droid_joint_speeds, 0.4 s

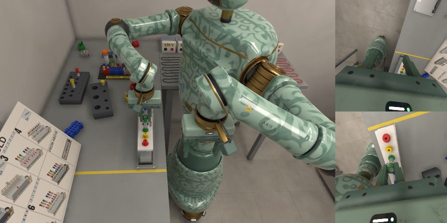R joints 96 6 -90 97 -123 109 -7, 383 43 184, -1 1 -100, 89 -45 -1, 18. L joints 117 70 -86 117 163 -140 -11, 362 332 327, -1 0 -100, 90 -43 -1, 68. Torso joints 401. Base. Camera 619 559 805, -38 -59 -72, -87 50 5

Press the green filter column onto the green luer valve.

[-0.01, 0.01, 0.01, 0.01, 0.00, -0.01, 0.01, 0.74, 0.00, 0.00, 0.00, 0.00, 0.00, 0.00, 0.00, 0.38, 0.001, 0.000, 0.000, 0.000]
